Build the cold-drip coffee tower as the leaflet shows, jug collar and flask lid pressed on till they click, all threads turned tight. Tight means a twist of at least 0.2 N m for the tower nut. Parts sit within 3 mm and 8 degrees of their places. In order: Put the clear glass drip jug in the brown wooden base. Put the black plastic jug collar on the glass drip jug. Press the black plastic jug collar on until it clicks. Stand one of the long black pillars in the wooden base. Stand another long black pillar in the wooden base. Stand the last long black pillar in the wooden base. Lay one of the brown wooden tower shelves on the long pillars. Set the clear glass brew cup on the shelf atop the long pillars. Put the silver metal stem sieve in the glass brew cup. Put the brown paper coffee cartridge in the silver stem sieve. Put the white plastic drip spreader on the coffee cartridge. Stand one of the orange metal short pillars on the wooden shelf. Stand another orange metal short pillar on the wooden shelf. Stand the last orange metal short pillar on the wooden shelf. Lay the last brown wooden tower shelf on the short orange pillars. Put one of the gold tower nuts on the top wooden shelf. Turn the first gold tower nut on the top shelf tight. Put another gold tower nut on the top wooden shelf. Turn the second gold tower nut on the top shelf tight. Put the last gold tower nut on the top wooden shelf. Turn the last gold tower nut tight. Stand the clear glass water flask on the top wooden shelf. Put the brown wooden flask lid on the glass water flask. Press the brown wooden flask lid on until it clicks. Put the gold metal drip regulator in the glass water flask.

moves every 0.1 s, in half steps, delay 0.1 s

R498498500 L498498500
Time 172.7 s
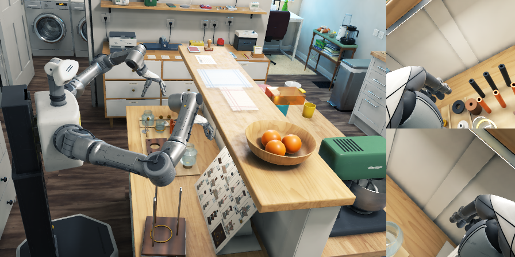C530 R518707588500600500591500541104t509490633i525612635m507613635r489613631e482687496 L457705692500600500409500459104t509510633i525388635m506387635r489387631e373683736

R486494498
R469486493
R445480490
R421478490
R404480492
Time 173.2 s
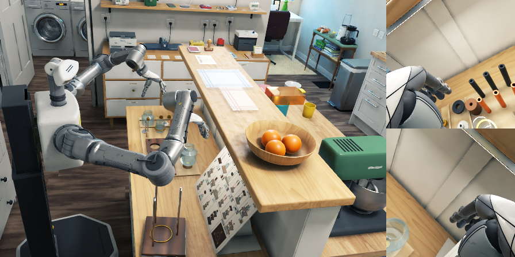C530 R510705586500600500591500541104t509490633i525612635m507613635r489613631e481685495 L457705692500600500409500459104t509510633i525388635m506387635r489387631e373683736

R400480495
R410480505
R429480515e507468521
R457480528e510464530
R486478536
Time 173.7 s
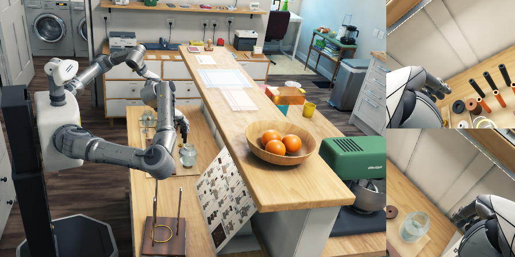C530 R489700587501600500591499541104t509490633i525612635m507613635r489613631e481679495 L457705692500600500409500459104t509510633i525388635m506387635r489387631e373683736

R517478545
R545480551
R550482546
R542488533
R524492516
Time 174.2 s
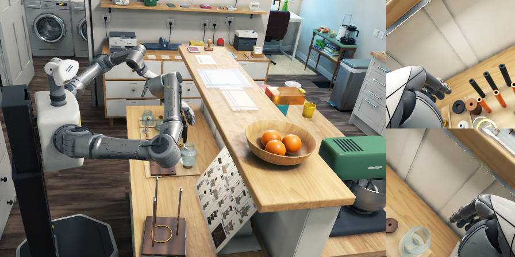C530 R496695599499600499591501541104t509490633i525612635m507613635r489613631e485675508 L458705692500600500409500459104t509510633i525388635m506387635r489387631e373683736

R510496503
hold
hold
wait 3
R496496497
hold
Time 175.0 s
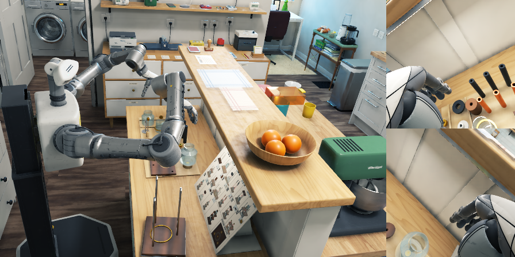C530 R499694601500600500591500541104t509490633i525612635m507613635r489613631e486675509 L457705692500600500409500459104t509510633i525388635m506387635r489387631e373683736

hold
hold
R496494499 L498492498
R496480499e501486504 L498478498e504484499
R498462498e501470504 L498462498e504468499
R498450498e502458502 L496452499e502458498
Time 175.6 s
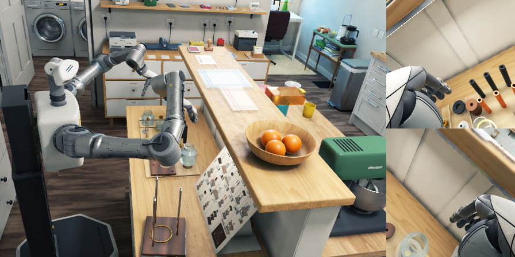C530 R498693601500600500591500541104t509490633i525612635m507613635r489613631e486674510 L457703692500600500409500459104t509510633i525388635m506387635r489387631e373682736

R496452497e502458502 L496452497e504458499
R498460500e502462502 L498460500e502462500
R498476500e502474500 L500476500e502472500
hold
L498498498
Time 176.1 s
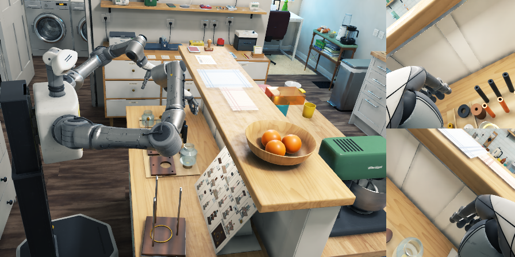C530 R498682601500600500591500541104t509490633i525612635m507613635r489613631e486663510 L457693692500600500409500459104t509510633i525388635m506387635r489387631e373671736

hold
hold
hold
B499497497
B498488487
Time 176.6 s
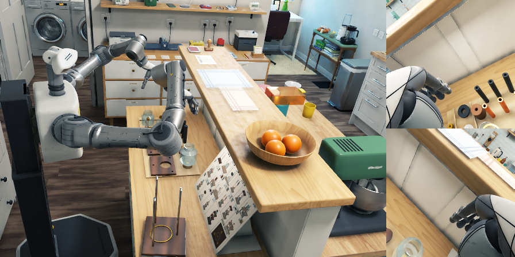C530 R498682601500600500591500541104t509490633i525612635m507613635r489613631e486663510 L457693692500600500409500459104t509510633i525388635m506387635r489387631e373671736

B496475474
B493462461
B490451449
B488444440
B486439435
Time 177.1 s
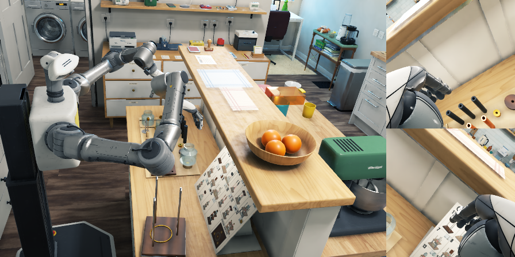C530 R504682563500600500596500529104t509490633i525612635m507613635r489613631e480663480 L475693659500600500404500471104t509510633i525388635m506387635r489387631e394671717

B486437434
B487439436
B488443440
B489451448
B492462459
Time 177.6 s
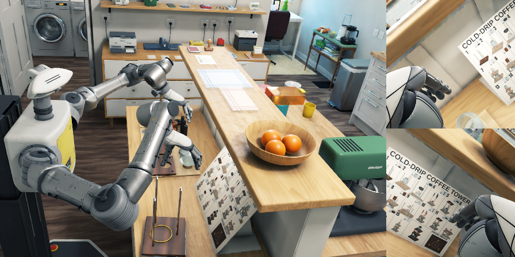C530 R500682496500600500600500506104t509490633i525612635m507613635r489613631e458663421 L494692596500600500400500494104t509510633i525388635m506387635r489387631e428671672

B495474471
B498487486
hold
hold
hold
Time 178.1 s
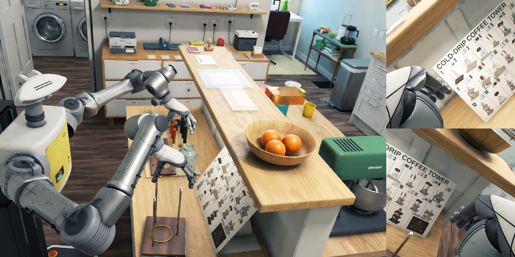C530 R496682478500600500600500500104t509490633i525612635m507613635r489613631e446663401 L497693578500600500400500500104t509510633i525388635m506387635r489387631e438671653

hold
L481486495
L466476499
L447464502
R497498504 L433454502
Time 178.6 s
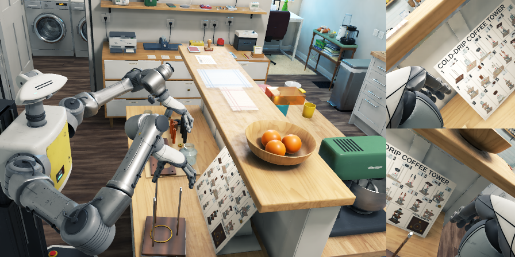C530 R496682477500600500600500499104t509490633i525612635m507613635r489613631e446663400 L492690577500600500400500500104t509510633i525388635m506387635r489387631e438669654

L423448502
L421446500e470450512
L423448500e468448509
L429452499e469450507
L445464500e471456504
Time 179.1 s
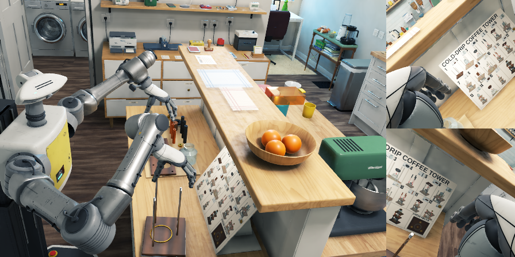C530 R496682478500600500600500500104t509490633i525612635m507613635r489613631e446663400 L473677578501600500400501500104t509510633i525388635m506387635r489387631e430658657

L464474501e479470503
L482486501
hold
hold
hold
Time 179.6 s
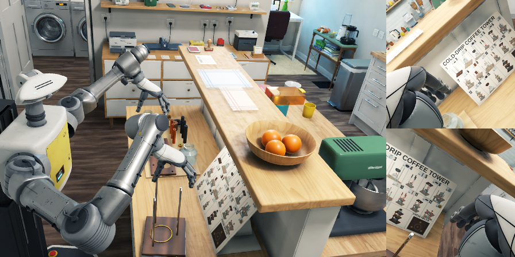C530 R496682478500600500600500500104t509490633i525612635m507613635r489613631e446663400 L467673578500600500400500500104t509510633i525388635m506387635r489387631e425652658

hold
hold
L496496497
L494496497
hold
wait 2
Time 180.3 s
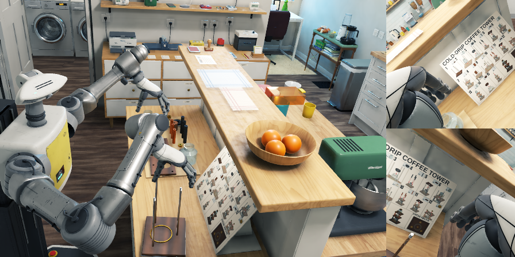C530 R496682478500600500600500500104t509490633i525612635m507613635r489613631e446663400 L467672578500600500400500500104t509510633i525388635m506387635r489387631e426652658

hold
L496498497498498502500
L495500493493496503500
L494502489489494504500e498500502
L492504485483492506500e493500503
L491504480479488507500e495504505
L487506476474486510500e495504503
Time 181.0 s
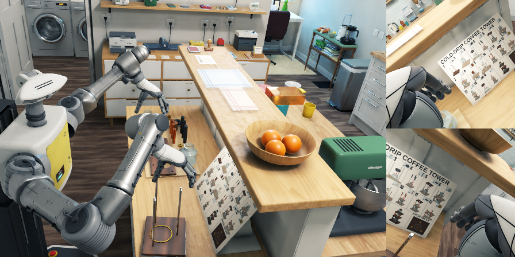C530 R496682478500600500600500500104t509490633i525612635m507613635r489613631e446663400 L466673575497600492400497496104t509510633i525388635m506387635r489387631e425651658

L486506472470482514500e493504505
L484504469465478517500e491504507
L485502465461474520500e489504508
L483498463456470524500e486504510
L484494461451464529500e486506510
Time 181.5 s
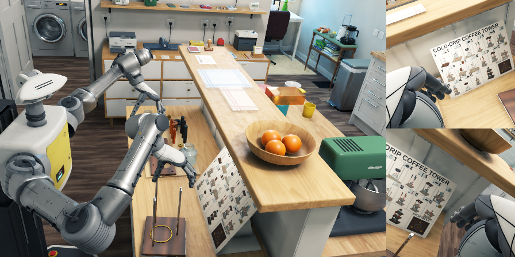C530 R496682478500600500600500500104t509490633i525612635m507613635r489613631e446663400 L462674567488592463404480482104t509510633i525388635m506387635r489387631e422652660

L486490461448460535500e484506510
L488486462446456538500e482506511
L491480464445452544500e482506511
L495474467442446552500e480506513
L502470472439442557500e476506513
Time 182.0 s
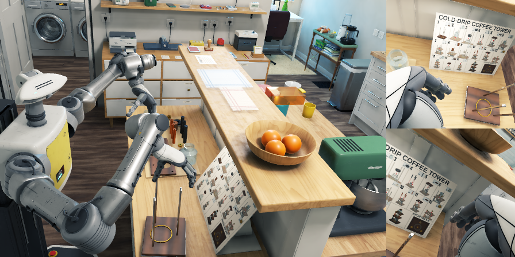C530 R496682478500600500600500500104t509490633i525612635m507613635r489613631e446663400 L459670555486559421427440467104t509510633i525388635m506387635r489387631e418653663

L510466477438438563500e476506513
L517464484437436571500e476506513
L526462492435432579500e476504513
L536464503435430583500e474506512
L545468513434430589500e474506512
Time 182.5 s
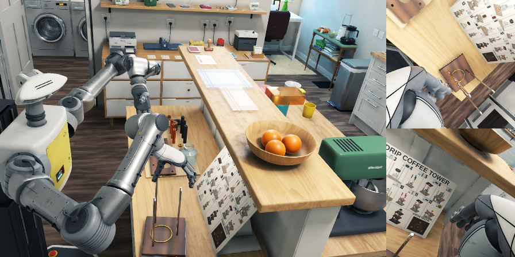C530 R496682478500600500600500500104t509490633i525612635m507613635r489613631e446663400 L465659548521507403494401491104t509510633i525388635m506387635r489387631e411653666

L551472524431428595500e472506512
L557478535428428598500e470504512
L562486546426428600500
L566492557422428603500
L567500565419430605500
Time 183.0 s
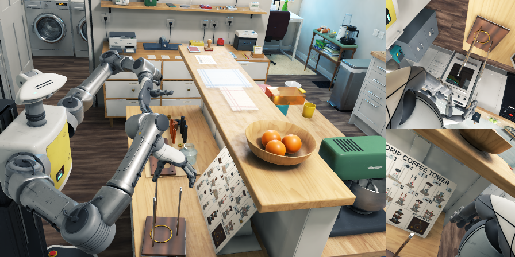C530 R496682478500600500600500500104t509490633i525612635m507613635r489613631e446663400 L482652557579500438551444565104t509510633i525388635m506387635r489387631e403654669

L566510575416430602500
L564516583410430600500
L561510576408434589500
L551474534418444558500
L538440490433454528500
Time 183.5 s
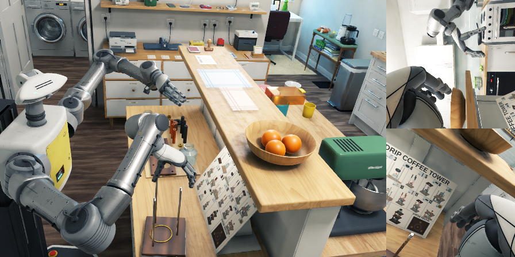C530 R496682478500600500600500500104t509490633i525612635m507613635r489613631e446663400 L499657578583548473502546589104t509510633i525388635m506387635r489387631e395654671

L525434469445458516500e556516490
L516448474451460517500e558522491
L509466483456462522500e561522487
L500476488460466524500e561520483
L492488487467468529500e566522482
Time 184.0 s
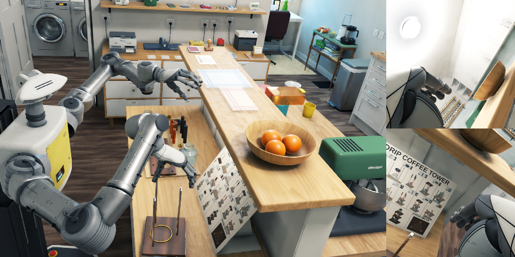C530 R496682478500600500600500500104t509490633i525612635m507613635r489613631e446663401 L507644575580555477459578547104t509510633i525388635m506387635r489387631e406657669

L482502487475470533500e566522478
L474518488482474536500e562522477
L465530491488478539500e558522476
L458540494489480543500e552518478
L452546497491482547500e546516479
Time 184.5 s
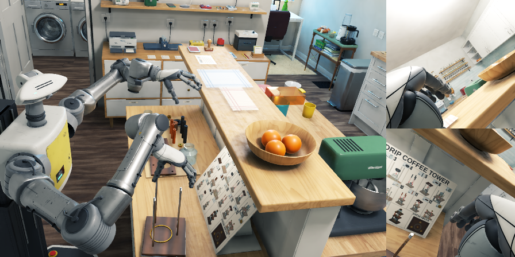C530 R496682478500600500600500500104t509490633i525612635m507613635r489613631e446663401 L502648573565574481428568515104t509510633i525388635m506387635r489387631e420662664

L446550498497486548500e542514478
L443550501501488547500e539516480
L441546503506490543500e536510479
L439540505508494540500e531510480
L440534507511496534500e529510480
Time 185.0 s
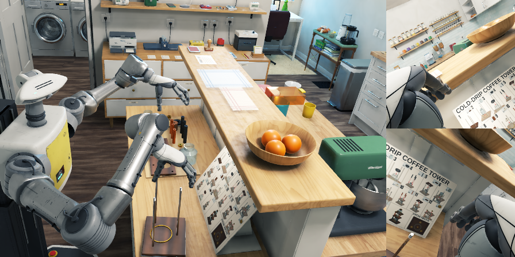C530 R496682478500600500600500500104t509490633i525612635m507613635r489613631e446663401 L487662573533593484406533501104t509510633i525388635m506387635r489387631e429665659

L444530510514498530500e529512482
L448524510514498526500e525506484
L454518509513500522500e523506483
L462514510511500518500e518508487
L468512509510500514500e516508488
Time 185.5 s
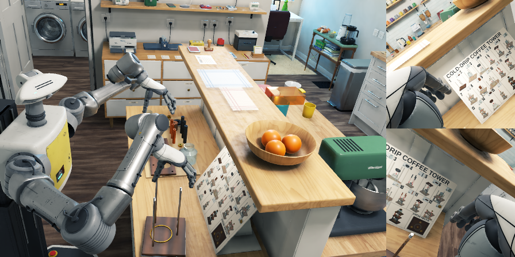C530 R496682478500600500600500500104t509490633i525612635m507613635r489613631e446663400 L473670576509599493400509500104t509510633i525388635m506387635r489387631e434667656

L474506508509500509500e514506490
L481502505507502507500e511504492
L490502502
hold
hold
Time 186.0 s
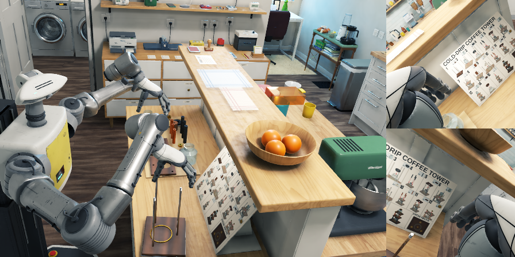C530 R496682478500600500600500500104t509490633i525612635m507613635r489613631e446663401 L467673579500600499400500501104t509510633i525388635m506387635r489387631e436669655

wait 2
Lr499511501
Lr499545493
Li501500500r500563468
Lr501554443
Lr502526449
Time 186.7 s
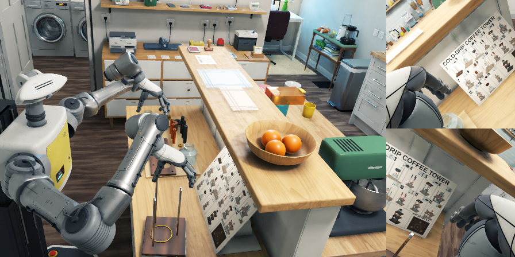C530 R496682478500600500600500500104t509490633i525612635m507613635r489613631e446663401 L467673579500600500400500501104t509510633i525388635m506387635r487431623e436669655

hold
Lr500500492
Lt500498501i500501500r500500498
R494502485506498501500t501503501i500496501m500496500r500496500 L502502510502496500500t501494501i500504501m500504500e491500509
R489510464514496500500t501507501i500493501m500493500r500493500 L514510528502492500500t501491501i500507501m500507500r500500499e466494525
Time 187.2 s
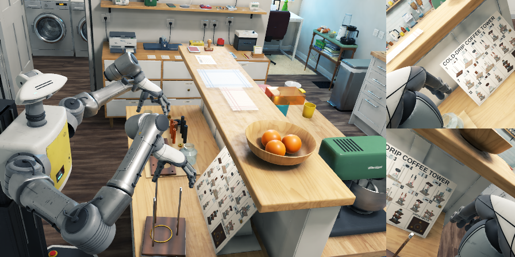C530 R496682478500600500600500500104t509490633i525612635m507613635r489613631e446663401 L467673579500600500400500501104t509510633i526388635m506387635r489457572e436669655

R481518436530490501500t502510501i500490500m500490500r500490500 L520522552502488500500t502490500i500510500m500510500e430488546
R477528412546486501500t502511500i500490499m500489500r500489500 L521532576502484500500t501493500i500511500m500511500e391476562
R475532401558482505500t502509499i500491499m500489500r500489500 L516540592504480501500i500509499m500510500e382480561
R474530405564480508500t501509500i500491500m500489500r500489500 L512542595504478499500t500498499i500503500m500505500e392488546
R481530410565482510500t501509500i500490500m500489500r500489500 L510544597504476499500i500502500m500503500
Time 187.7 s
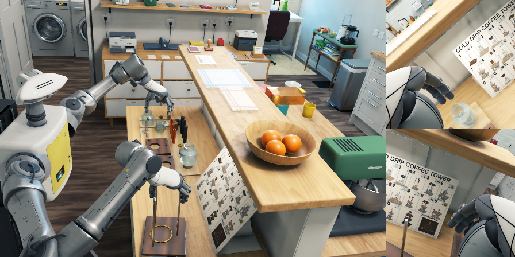C530 R492688462496595530599501510079t511504634i525598635m506599635r489599631e423676379 L472680594499600502401499489080t511498634i526402636m506401635r489457571e416664667

R485532411567482512500t502510500i500489500m500489500r500489500e408606468 L509548602504472499500t501496500
R486534409565482514500t502510500i500489500m500489500r500489500e437620488 L504548604506470501500e416486518
R482538404560482515500t502510500i500489500m500489500r500489500e457624504 L499548603508468501500t500501500
R483534414549486513500t502510500i500489500m500489500r500489500e481610515 L497548601508464501500t500493500i500505500m500505500r500500499
R483526437531490509500t502509500i500489500m500489500r500489500e499590522 L495546600508462501500t500499500i500501500m501500500r501500500
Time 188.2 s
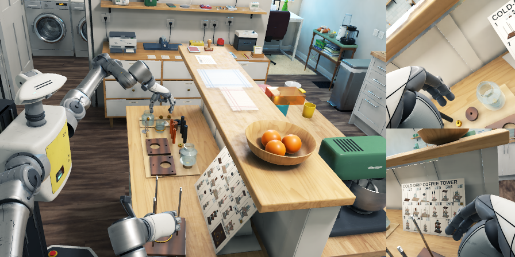C530 R487695440479563575596500527048t513518634i525582635m506581635r489582631e399702371 L474692620497600505406499465074t511495634i526404636m506404635r489457571e391659673

R489516464517492507500t502509500i500490500m500495500r500495500e509558520 L491546600506462501500t500494500i500503500m500503500
R494506487t501509500i500495500m500495500r500495500 L489546599506462503500t500502500i500497500m500498500r500500501
Rt500502500r500497500 L487546597508462503500t500502500i500498500
Rt501516495i499491497m500492498 L488546595508462503500
Rt500501500i500499500m500498500 L486546593506462503500
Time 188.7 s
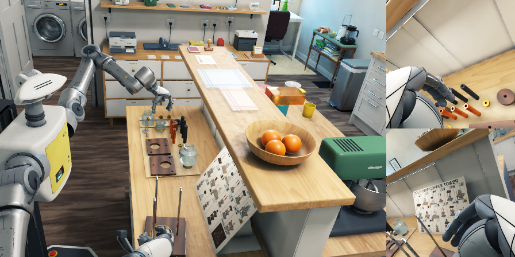C530 R484698431472550582595500532023t515530634i525570635m506570635r489570631e399714374 L472704646491599508424499435071t512492634i526405636m507405635r489457572e379650671

Rt500503500i500498500m500499500 L484544595505460505500
Rt500513496i499493498m500496499 L479544596505460505500
Rt500498501i500502501m500501500 L477548596505462505500
L475548597505464505500
Ri501507502 L473550599505466505500
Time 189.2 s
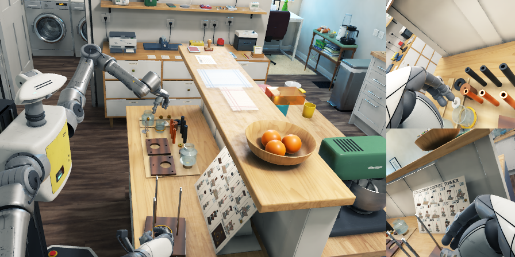C530 R484698431472550582595500532004t518543631i524562633m506565634r489569631e399714374 L468716670484598508450499413072t511493634i526405636m507405635r489457572e378649671

L471548599505468505500
L467548598503468505500
L463548596503470505500
L459550595503474505500
L456548590501478504500
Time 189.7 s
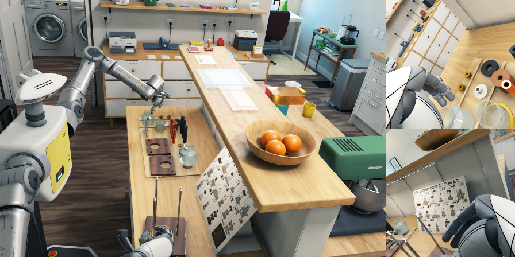C530 R484698431472550582595500532019t516533634i525569635m506568635r489569631e399714374 L460729696477597504478499403072t511493634i526405636m507405635r489457572e379653672

L453544584502480502500
L451536569502482502500
L458524548502486502500
L472512526502492500500
hold
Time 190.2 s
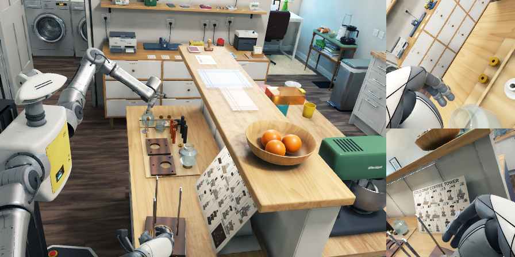C530 R484698432472550582595500532019t516533634i525569635m506568635r489569631e399714374 L449740716474596500495498400072t511493634i526405636m507405635r489457572e379655673

L494500501
hold
hold
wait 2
L500498498
hold
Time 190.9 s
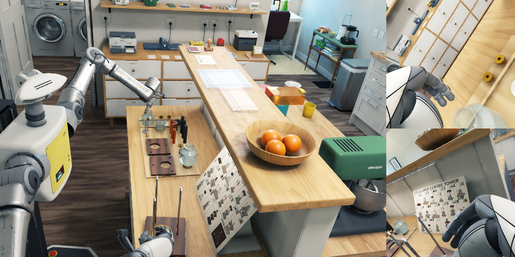C530 R484698431472550582595500532019t516533634i525569635m506568635r489569631e399714375 L447741717474597500496499400072t511493634i526405636m507405635r489457572e378654672

hold
hold
L498512500t500498500i500503500m500503500
L498524498t501496500i500504500m500505500
L498526498i500504500
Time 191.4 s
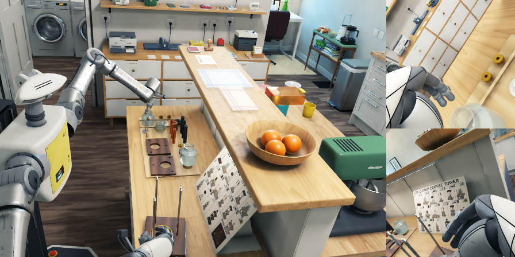C530 R484698431472550582595500532019t516533634i525569635m506568635r489569631e399714375 L447743717474597500496499400070t511493634i526406636m507406635r489457572e379655673

L498520500t501497500i500503500
L498514500t500491500i500505500m500505500r500500499
L498508500t500501500i500501500m500501500
Lt500495500i500503500m500503500
Lt500503500i500498500m500498500
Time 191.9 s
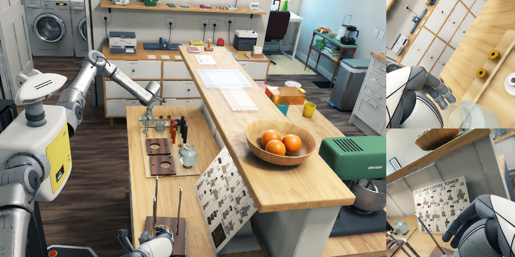C530 R484698431472550582595500532019t516533634i525569635m506568635r489569631e399714375 L447747717474597500496499400059t512487634i526411636m507412635r489457571e379659674

Lr500500501
Li500498500
Lt500499500i500502500m500502500
L496500499502500500500t501495500i500505500m500505500
hold
Lt501496500i500505500m500505500
Lt500501500i500505500m500505500
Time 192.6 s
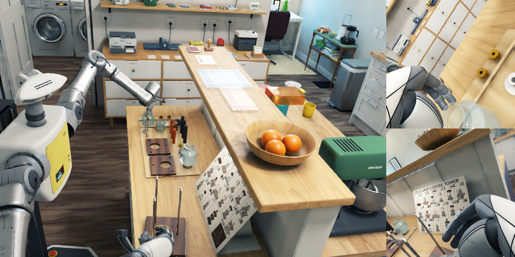C530 R484698431472550582595500532019t516533634i525569635m506568635r489569631e399714375 L447747717474596501496500400054t513485634i526414636m507414635r489457572e379659674

Li500505500m500505500
Lt500499500i500501500m500501500
Lt501489499i500503499m500502499r500500498
L498494498t502480497i499506499m500505498r500500497
L498474498t502476495i499509498m500509497r500500497
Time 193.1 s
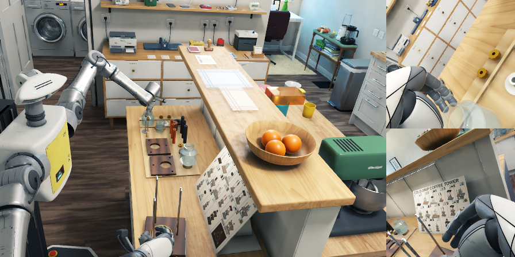C530 R484698431472550582595500532019t516533634i525569635m506568635r489569631e399714375 L447747717474596501496500400051t513485634i526418636m507418635r489457571e379659674

L498450500t501479496i499511498r500500497
L500424500t501478496i499513498m500512497r500500497
L503412494500504500500t501479496r500500497
L513414478500510500500t501478496r500500497
L524422459500516500500t501478496r500499497
